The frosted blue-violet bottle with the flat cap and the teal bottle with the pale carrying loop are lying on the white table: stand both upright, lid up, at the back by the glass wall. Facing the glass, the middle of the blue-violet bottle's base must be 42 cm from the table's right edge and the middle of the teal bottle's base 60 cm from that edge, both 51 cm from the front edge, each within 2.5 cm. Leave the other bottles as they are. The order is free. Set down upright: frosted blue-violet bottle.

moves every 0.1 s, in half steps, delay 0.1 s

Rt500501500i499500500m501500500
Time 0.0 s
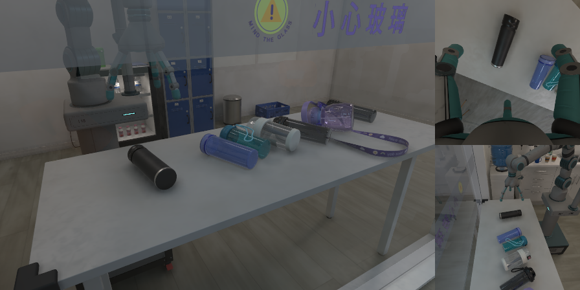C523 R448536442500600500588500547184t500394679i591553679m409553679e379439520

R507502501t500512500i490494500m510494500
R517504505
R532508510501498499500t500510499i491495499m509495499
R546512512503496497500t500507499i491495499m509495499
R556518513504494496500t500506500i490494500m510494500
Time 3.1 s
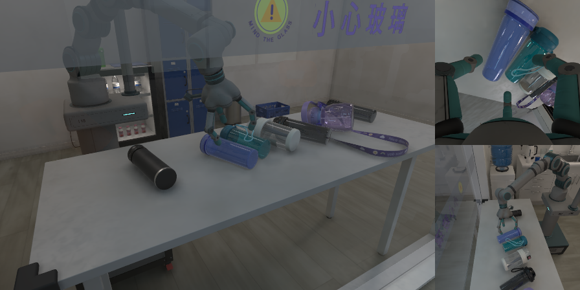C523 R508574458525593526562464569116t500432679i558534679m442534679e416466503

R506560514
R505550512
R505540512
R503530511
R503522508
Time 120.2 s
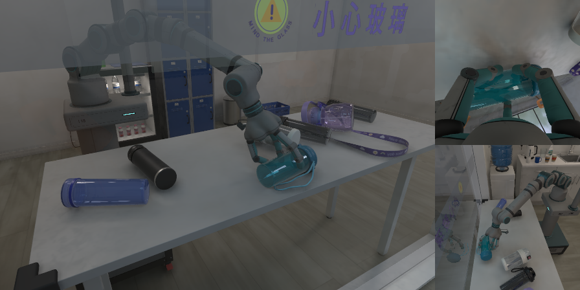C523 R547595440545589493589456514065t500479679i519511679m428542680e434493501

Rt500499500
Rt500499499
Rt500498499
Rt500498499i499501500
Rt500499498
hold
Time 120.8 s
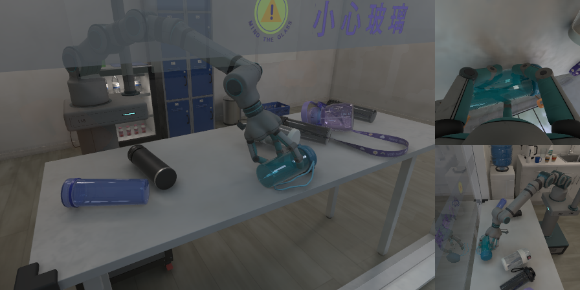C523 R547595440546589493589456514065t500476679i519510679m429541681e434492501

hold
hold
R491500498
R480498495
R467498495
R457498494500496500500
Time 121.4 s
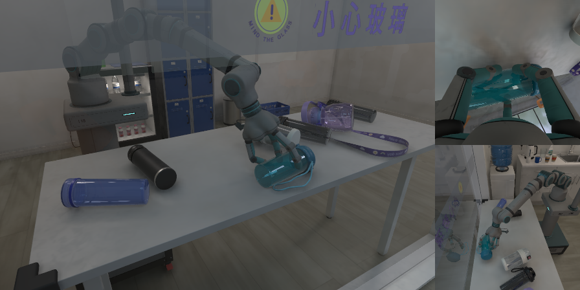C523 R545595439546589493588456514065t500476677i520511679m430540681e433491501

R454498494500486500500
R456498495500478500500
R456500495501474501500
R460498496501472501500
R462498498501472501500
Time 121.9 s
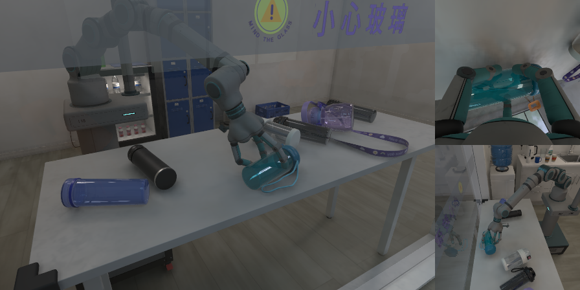C523 R533595438546589500585455527066t500476677i520511679m430540681e427483498

R465498500501470501500
R466498499501470501500
R469498499501470501500
R470498500503468503500
R472498502503468503500
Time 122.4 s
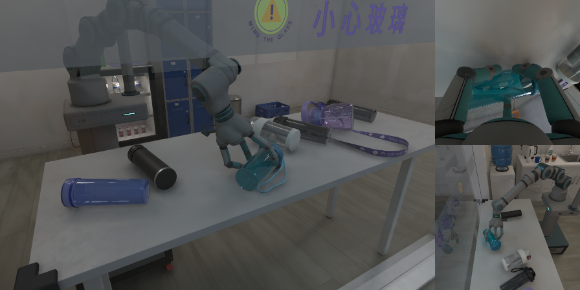C523 R522595438543589515573456552066t500476677i520511679m430540681e423483492

R472498502502468504500
R473498503502468504500
R475498504502468504500
R475498504502466504500
R476498506502466504500
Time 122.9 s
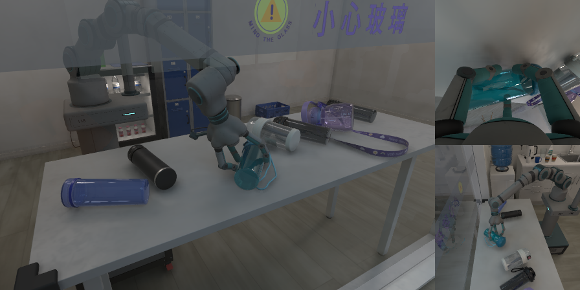C523 R515594440534590527557457570066t500476677i520511679m430540681e423486489

R478498507502468504500
R478498510499468504500
R479498511499468504500
R481498515500468506500
R480498517499466504500
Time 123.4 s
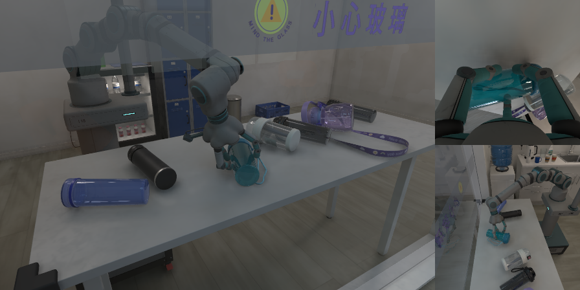C523 R508594442521591536534459584066t500476677i520511679m430540681e424491488

R480498519500468503500
R480498522500470503500
R480498525500470503500
R480498531499472504500
R481500534500476503500
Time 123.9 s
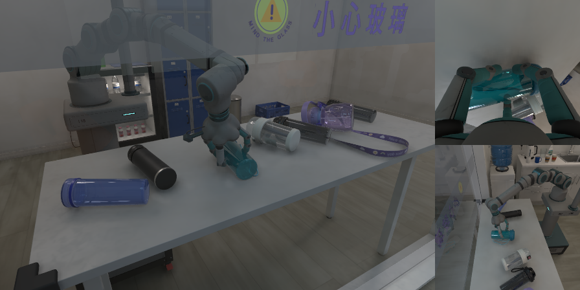C523 R502594448506592540508460591066t500476677i520511679m430540681e426491489

R483500531500480500500
R486500525500486500500
R490500520499492501500
R495500512
hold
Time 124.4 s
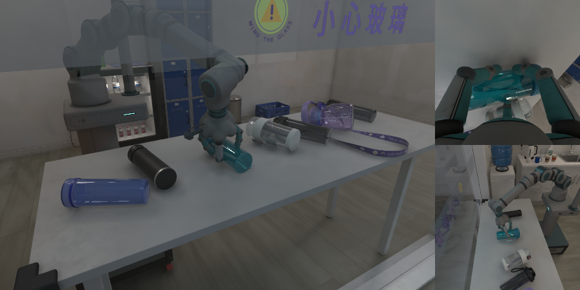C523 R497594456499592539494461592066t500476677i520511679m430540681e426486494

hold
Rt500504501m496503500
Rm494503499
Rt500505500i498500499m492504498
Rt500502500i499500499m495502499
R500500500t500500501m498501501
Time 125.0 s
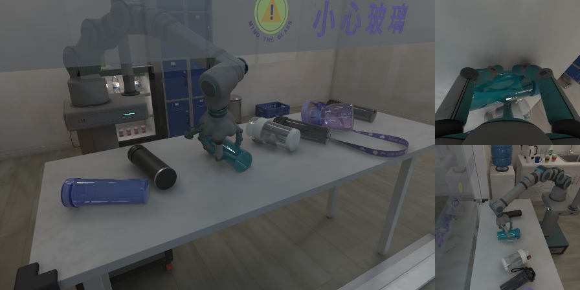C523 R497594456498592539494461592067t500479678i518511679m424543680e426486494

Rt500498500i501500500
Rm500500501
Rt500499500
Rm499501499
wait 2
Rm500501499
R500498500
R498490496
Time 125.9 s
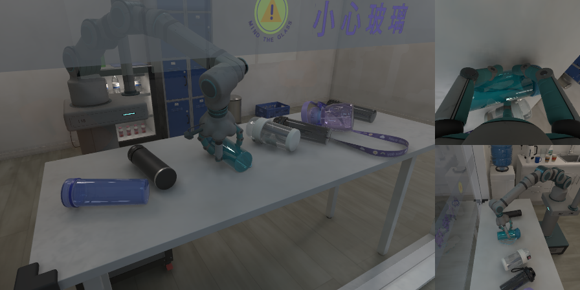C523 R497594456498592539494461592070t500478679i519511678m421545680e426486494

R498480490
R498466485
R496456483
R496450483
R497452489
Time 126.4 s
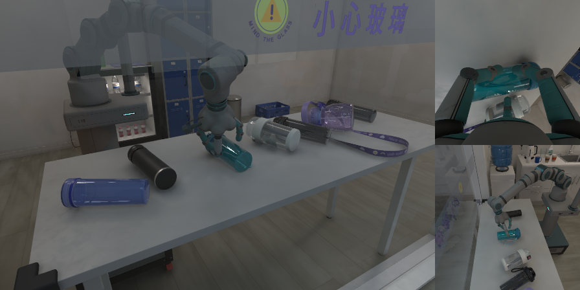C523 R497587453498592539494461592070t500478679i519511678m421546679e425484493

R495460493
R494472497
R497486500
hold
hold
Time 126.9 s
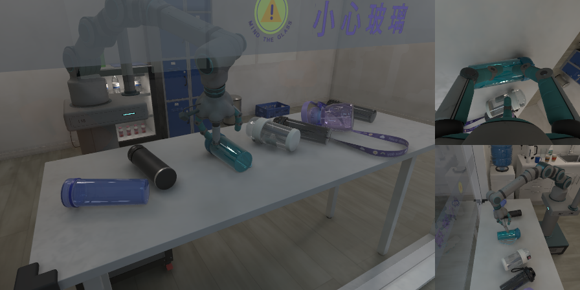C523 R496578451498592539494461592070t500478679i519511678m421546679e423481493

Rt500496499i503501500m505497501
Rm507496502
Ri503502500m507496502
Rt500496499i503502500m507496501
Ri503502500m507496501
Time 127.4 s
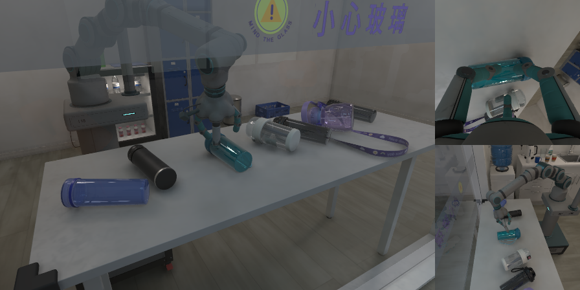C523 R496578451498592539494461592070t500474678i522513678m429541681e423481493

Rt500496500i503502500m506496501
Rt500494500i503502499m505497500
Rt500494501i503502500
Rt500493500i504502500m502499499
Rt500493501i505502501m502499500
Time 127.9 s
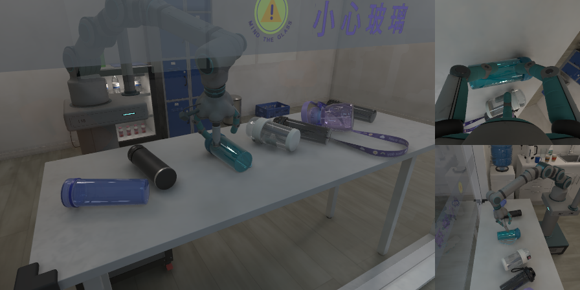C523 R496578451498592539494461592073t500466678i526515678m436537681e423481493

Rt500493501i505502501m503498500
Rt500492501i505503501
R499496501m502499499
R495486509499502504500t500494500i504502500
R491474519495502512500t500494500i504502500m501499499
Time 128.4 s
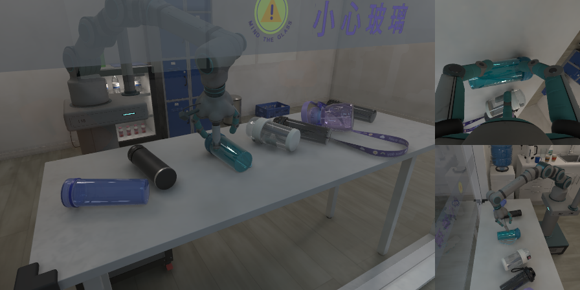C523 R495577452498592539494461592082t500455679i533519679m440535681e423480493

R489462530490504520500t500494500i504502500m502499499
R485454540485506529500t500494500i504503500
R484454545478508537500t500495500i504503500m502499499
R486460549472508540500i504503500m502499499
R487466550467506540500i505503500
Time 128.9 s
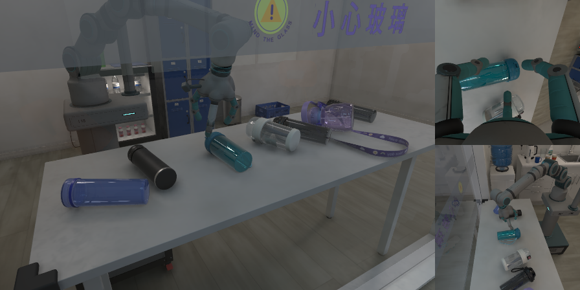C523 R491566461477594526508475597091t500445679i539523679m442533679e424474503

R487472550464504540500i505503501
R488480549461504537500i505503500
R490484547458502535500i505503500
R491488546455498532500i504502500
R492496544452494529500i505503500
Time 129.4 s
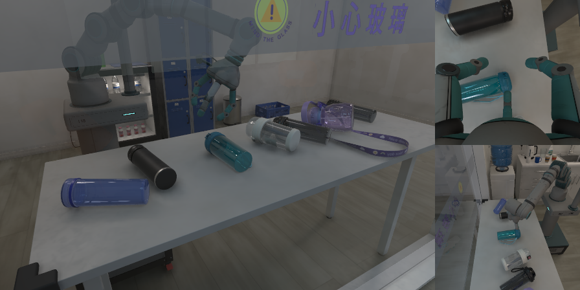C523 R487559473446584494514516598097t500445679i546527679m443533679e429473518

R492500544449490524500i505503500
R491502543450486520500i504502500
R492506539450482514500i504502500
R493510537448478510500i504502500
R492512536451474504500i504502499
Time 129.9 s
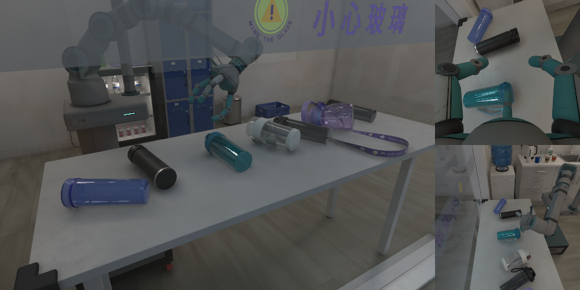C523 R484559484437556446494566575102t500445679i553531679m443533679e432474537

R491516534453470498500
R492518530456464492500i502501500
R492522527460460491500
R491526525465458488500
R491528522471456485500
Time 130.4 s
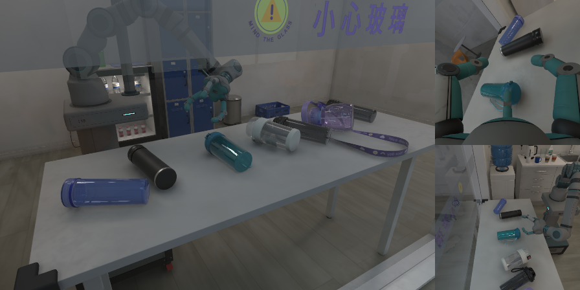C523 R483563491462532413481589541104t500445679i556532679m443533679e427472548

R492530517478452480500
R495532512485450478500
R496536507492450479500
R496540504497448479500
R497542500505448480500
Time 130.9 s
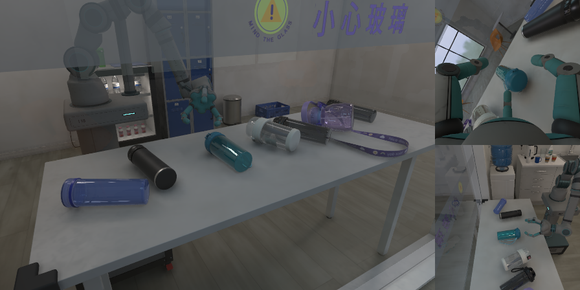C523 R484572494511519402487598517104t500445679i556532679m443533679e419467553

R500546494510450482500
R504548487515456484500
R505546483516464488500
R509542481511476494500
R510534480
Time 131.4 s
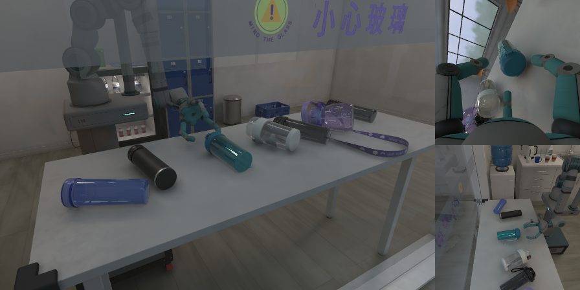C523 R486586492552524418493597524104t500445679i556532679m443533679e416467541

R508518485501496499500
hold
hold
hold
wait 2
R504502493
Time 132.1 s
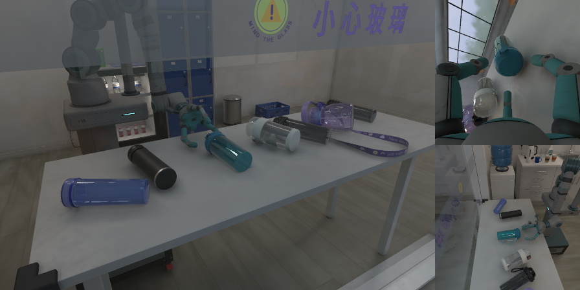C523 R487589491553524419494597525104t500445679i556532679m443533679e417468538

R508502488
R512504481
R516504474500502500500
R518504471
R520504469503500500500
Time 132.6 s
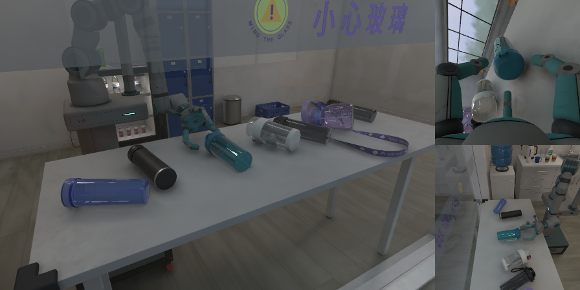C523 R490590486553524419494597525104t500445679i556532679m443533679e419470536

R518504471
R517502472
R513500479
R508500485
R504500493
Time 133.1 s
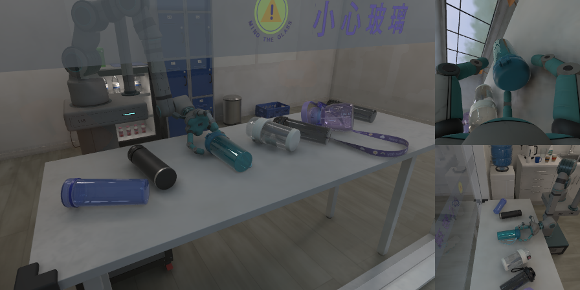C523 R494590479553525419494596526104t500445679i556532679m443533679e420471530

hold
hold
Rt500504501i494497500m505497500
hold
Rt500504501i494497500m505497500
Rt500505500i495497500m505497500
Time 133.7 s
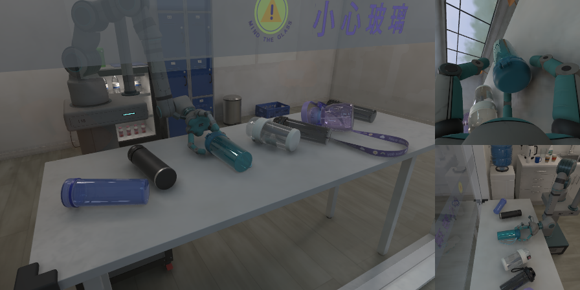C523 R495591478553525419494596526095t500448680i552530679m447530679e420471529

Rt500506500i495497500m504497500
Rt500506500m504497500
Rt500506500i496498500m504498500
Rt500506500i495497499m505498500
Rt500506499i494497499m505498500
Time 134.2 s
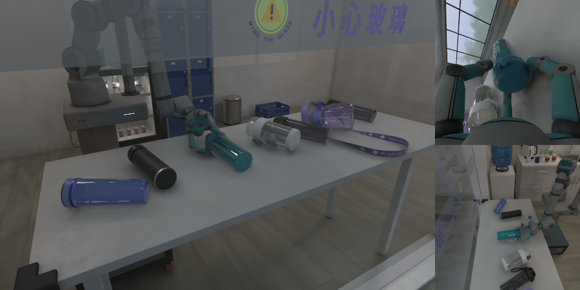C523 R495591478553525419494596526083t500457680i548527679m451528679e420471529

Rt500506499m506498499
Rt500508498m507498499
Rt500508498i494497499
Rt500509498
R501496499501500501500
R501490499504500504500
R503484494509500505500
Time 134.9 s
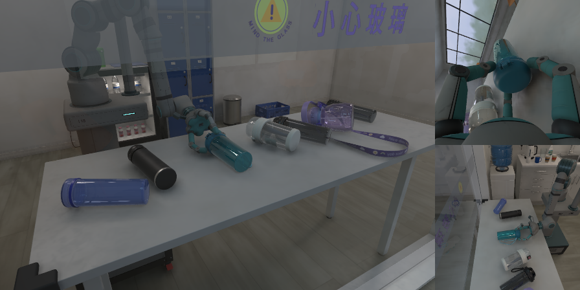C523 R495590478553526419494596526080t500462680i548528679m452529679e420471529

R504478493513500506500
R507472490516500509500
R509464487519500512500
R509460484522502514500
R512458481524502516500
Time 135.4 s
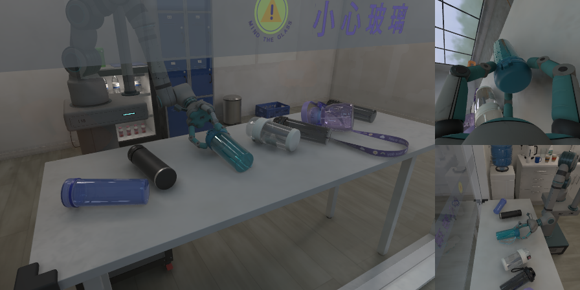C523 R496584475550539423487592538080t500463679i548529679m452530679e411460528

R513458477525500517500
R514458475526500516500
R516460474526500516500
R517462472525500517500
R517466475522500514500
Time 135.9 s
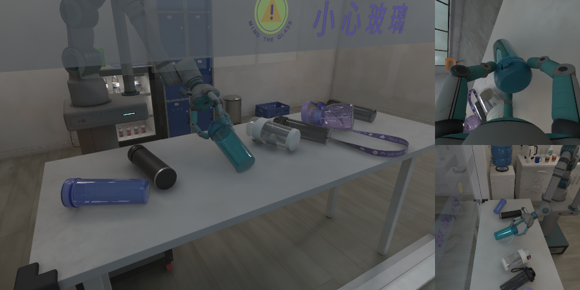C523 R500574469543563435474577558080t500463679i548529680m452530679e398448527

R516472476521502513500
R514476475519502512500
R513478477516500512500
R513480477515500511500
R514480475515502511500
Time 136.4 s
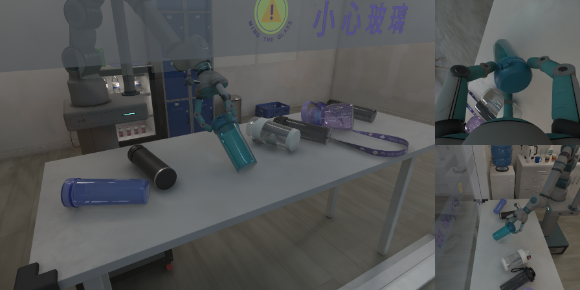C523 R504567463534579449465561571080t500463679i548529679m452530679e398445527

R516482474516502512500
R517482475518500513500
R518480471519500515500
R521480465524502516500
R521482465524500516500
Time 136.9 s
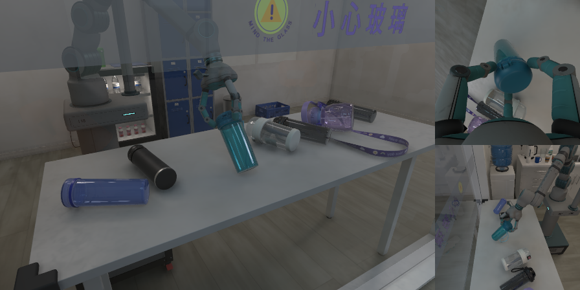C523 R508562456525590463460544580080t500463680i548529679m452530679e405448523

R521486468522500514500
R520488469519500512500
R517492472516500509500
R513494479512500508500
R508496485509500505500
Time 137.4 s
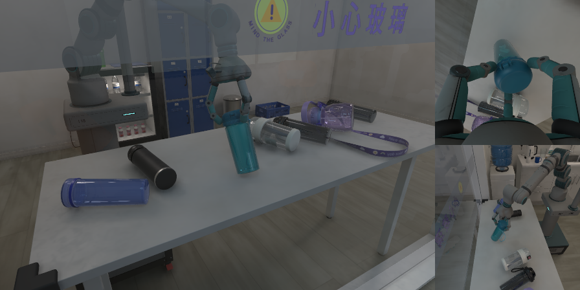C523 R514559448513598482456522587080t500463680i548529679m452530679e416459514

R504496493506500503500
hold
hold
hold
hold
R501494499500502500500
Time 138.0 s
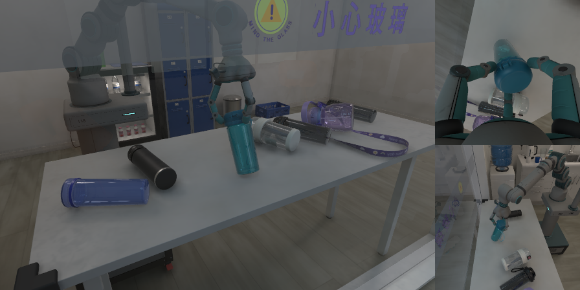C523 R515558446511599487455517588080t500463680i548529679m452530679e419463511

R501490496503506500500
R501490493506512500500
R501494493507518495500
R500498492508522494500
R499498489511528494500
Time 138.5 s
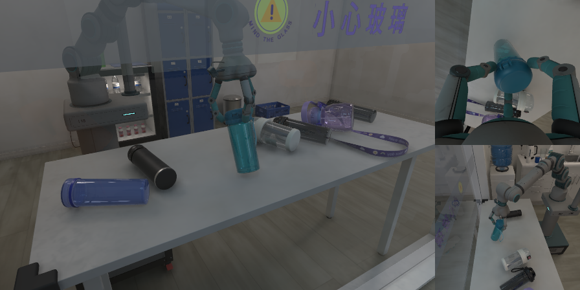C523 R515557445512599490466513593080t500463680i548529679m452530679e420464510

R501500487511532494500
R504498487511534494500
R502498486511534494500
R501500487511534494500
R502500489510534492500
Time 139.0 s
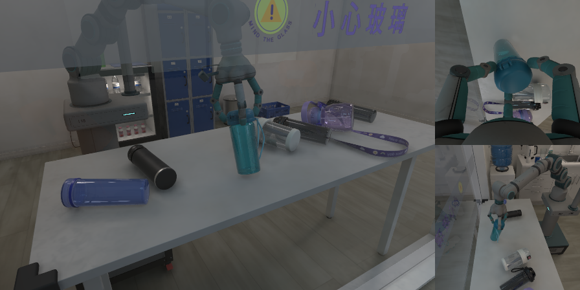C523 R516557441515599496497504600080t500463680i548529679m452530679e420466506

R502500489510536492500
R502498489511536494500
R504498487511534494500
R504498487510534495500
R502500489510536495500
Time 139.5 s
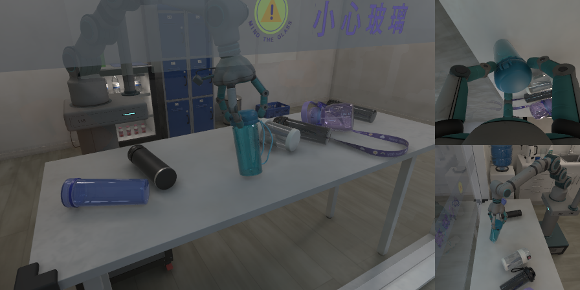C523 R517557438521598500531493595080t500463680i548529679m452530679e420467503

R502500489508536494500
R504500490507536495500
R505500491508536497500
R504500490508536497500
R504498490508536497500
